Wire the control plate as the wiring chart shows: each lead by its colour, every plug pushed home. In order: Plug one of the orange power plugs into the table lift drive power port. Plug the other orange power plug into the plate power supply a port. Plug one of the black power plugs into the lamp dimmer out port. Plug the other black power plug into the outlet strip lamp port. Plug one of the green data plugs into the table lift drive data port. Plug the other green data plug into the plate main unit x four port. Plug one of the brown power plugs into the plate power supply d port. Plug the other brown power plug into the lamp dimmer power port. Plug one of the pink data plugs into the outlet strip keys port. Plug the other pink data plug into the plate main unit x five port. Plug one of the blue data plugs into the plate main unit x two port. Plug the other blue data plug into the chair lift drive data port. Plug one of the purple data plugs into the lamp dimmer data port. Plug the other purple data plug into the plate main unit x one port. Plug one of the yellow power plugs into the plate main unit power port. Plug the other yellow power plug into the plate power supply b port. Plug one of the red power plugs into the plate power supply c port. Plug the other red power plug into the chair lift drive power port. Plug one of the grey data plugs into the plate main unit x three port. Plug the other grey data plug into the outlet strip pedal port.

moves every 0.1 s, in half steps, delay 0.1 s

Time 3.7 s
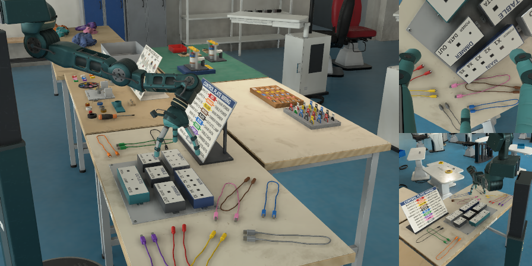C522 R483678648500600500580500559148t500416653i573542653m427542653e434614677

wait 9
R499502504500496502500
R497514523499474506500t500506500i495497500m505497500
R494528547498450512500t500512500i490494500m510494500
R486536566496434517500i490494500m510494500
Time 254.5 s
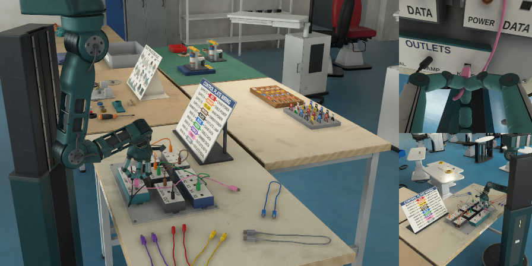C522 R444710651483598504495503400001t500490638i506503635m492505637e403656589

R500508500
R500508500
R500506500
R500508500
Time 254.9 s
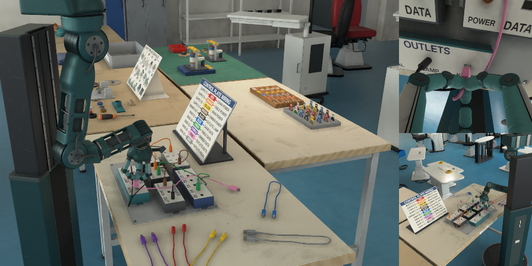C522 R444711651483598504495503400001t500490637i506503635m492505637e403656589

R500510500500500498500
R498512498497500490500t500505497
R494516497494500483500t500506497i497498498
R494520497493500479500t500506496m508495495
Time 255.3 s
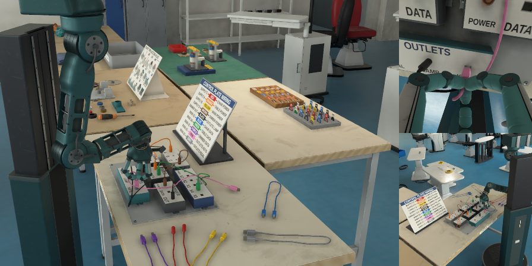C522 R445712651486599504495503400001t500491637i506504634m491505637e402655588

R493522495491500479500t500507496i495497497
R493520495494500487500m510494494
Rt500507497i493496496
Rt500508496i492495495m511493493
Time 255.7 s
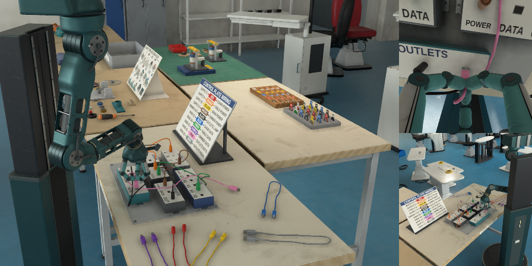C522 R444713651500600500495500400003t500491636i508505635m491505636e403654581

Ri491495493m512493492
hold
Rt500509494i489494492m513492491
hold
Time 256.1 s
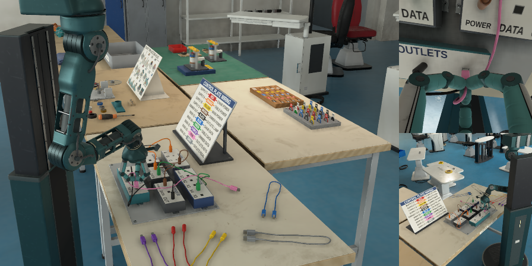C522 R444713651500600501495501400003t500491636i508505635m491505636e403654581

R498514498t500510494i488493491m514492490
R498518496496500502500t500511493m515491489
R495524495i487492490m516491488
R495528495494500503500t500512493
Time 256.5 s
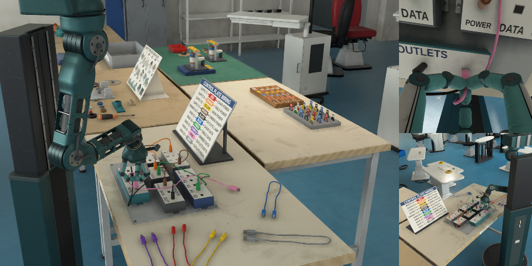C522 R444713651499600500495500400003t500491636i508505635m491505636e403654581

R495530495t500512492i486492489m517490487
R495530495i485491488
Rt500513492i484491488m518489486
hold
Rt500514492i483490487m519489485
hold
Rt500515490i482490485m520488483
R495532495
R495534495i481489484m521488482
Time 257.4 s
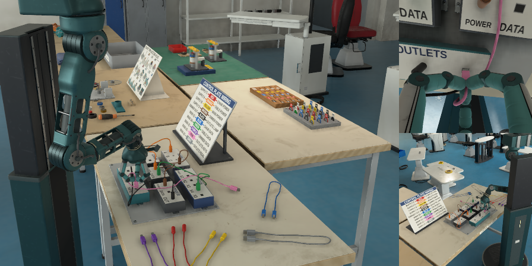C522 R444714651499600500495500400003t500491635i509505635m490505636e403654581

hold
Rt500516489i480489483m522487481
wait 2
R495536495
R495538495494500503500
R502502504500500500500
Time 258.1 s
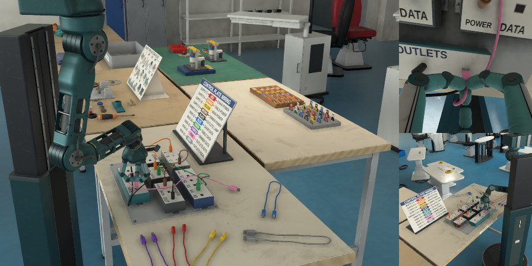C522 R444714651500600500494500400004t500491635i509505635m490506636e403654582

hold
hold
hold
hold
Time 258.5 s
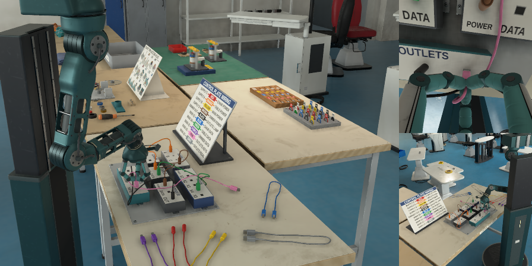C522 R444713652499600500494500400003t500492636i509505636m491505637e403654581

hold
hold
R500504500498506500500
R500504498500510500500t500515489i482489484m520488482
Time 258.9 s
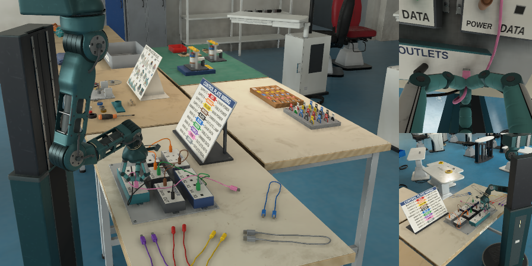C522 R444713651500600500494500400003t500492636i509505636m491505637e403654582

R500504498500508500500t500513489i483490485m519489483
Rt500513490i484491486m518489484
R500506500t500512491i485491487m518490485
R500508500m517490486
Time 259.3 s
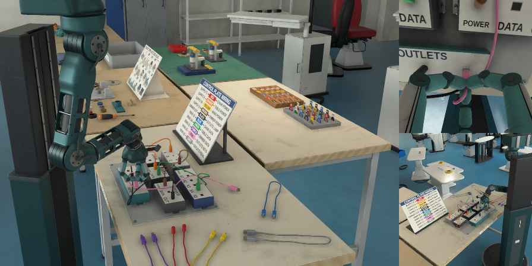C522 R444713651500600500489500401003t500492636i509505636m491505637e403654581

R500510500i485492488
R500512498
R500510500t500511492m516491487
R500510498i486492489
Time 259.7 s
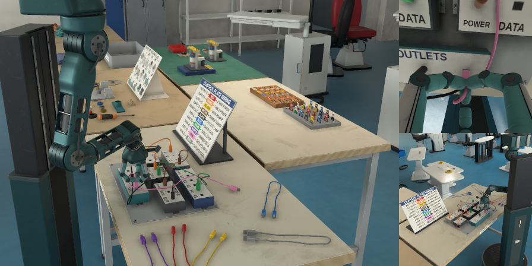C522 R444714651500600500489500401003t500492637i509505636m491505637e403654581

hold
hold
hold
R500514498t500515488i482489483m521488481
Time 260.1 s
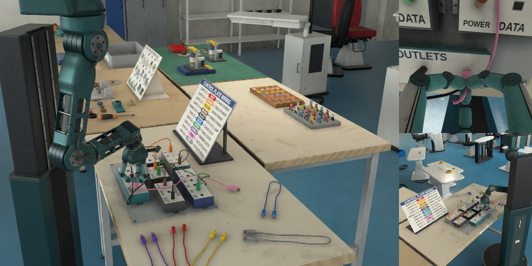C522 R444714651500600500489500401003t500492636i509505636m491505637e403654581

R498518496498500502500t500516487i480489482m522487480
R495520495496500502500
R495524493
R495528491496500502500
